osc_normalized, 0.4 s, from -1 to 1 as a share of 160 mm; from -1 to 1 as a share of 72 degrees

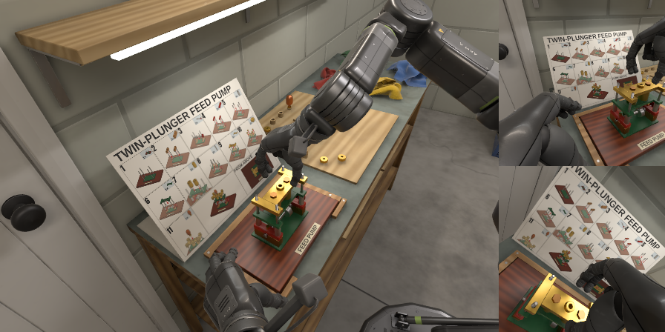R 521 -77 188, -1 -1 -100, 94 -33 0, 50, tips 15 14 125, 24 79 125, 6 79 125, -10 41 66, -22 40 59. L 519 139 152, -13 -60 -79, -89 43 -18, 96, tips 15 12 123, 21 -106 124, 4 -106 125, -13 -107 122, -28 -104 102. Base. Camera 426 362 610, 26 -71 -65, -96 -28 -8

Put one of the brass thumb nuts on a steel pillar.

[-0.001, -0.002, 0.035, 0.000, 0.000, 0.000, -0.05, 0.000, 0.000, 0.000, 0.000, 0.000, 0.000, 0.000, 0.000, 0.000, 0.000, 0.000, 0.000, 0.006, -0.006, 0.007, 0.000, 0.000, 0.000, 0.000, 0.000, 0.000, -1.00, 0.000, 0.000, 0.000, 0.000, 0.000, 0.000, 0.000, 0.000, 0.000, 0.000, 0.000, 0.000, 0.000, 0.000, 0.000, 0.000, 0.000, 0.000]
